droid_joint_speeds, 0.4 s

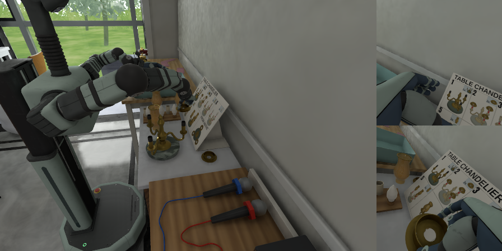R joints 118 15 57 85 22 -18 -32, 551 58 203, -23 31 -92, 80 59 0, 37, tips 12 4 105, 13 71 106, 5 38 52, -9 35 48. L joints 118 97 86 143 50 30 16, 468 296 317, 67 -62 -40, -69 -73 -2, 81, tips 13 10 103, 18 -89 104, 3 -89 105, -11 -90 102. Torso joints 664. Base. Camera 386 -788 648, 18 81 -55, 98 -21 1

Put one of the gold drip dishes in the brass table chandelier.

[0.04, 0.22, -0.12, 0.03, -0.06, -0.13, -0.15, 0.72, 0.000, 0.000, 0.000, 0.000, 0.000, 0.000, 0.000, 0.000, 0.000, 0.000, 0.000, 0.000, 0.00, 0.01, 0.00, -0.01, -0.01, -0.01, -0.01, 0.00, 0.000, 0.000, 0.000, 0.000, 0.000, 0.000, 0.000, 0.000, 0.000, 0.000, 0.000, 0.000, 0.000, 0.000, 0.000, 0.000]
